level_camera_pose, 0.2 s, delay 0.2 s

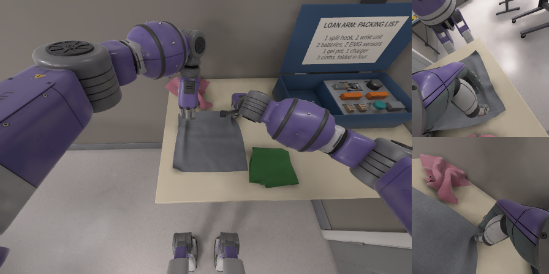R 115 500 395, 0 100 9, 0 -9 100, 0, tips 14 40 125, 20 51 125, 4 49 126, -13 47 122. L -80 456 381, -14 97 20, -4 -21 98, 34, tips 15 -22 124, 21 -71 125, 4 -71 125, -13 -72 122. Base. Head 0 60. Camera 1285, 0 87 50, 100 0 0
R529625349500600509500491600000t500500500i500500500m500500500r500500500 L480614345486597520496479598034t500500500i500500500m500500500r500500500 B500500500 E500500

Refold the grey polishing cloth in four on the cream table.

R529624348t503519493i500489496m500493497 L480611346485598515474482595035t500501500i500499500m500499500r500499500
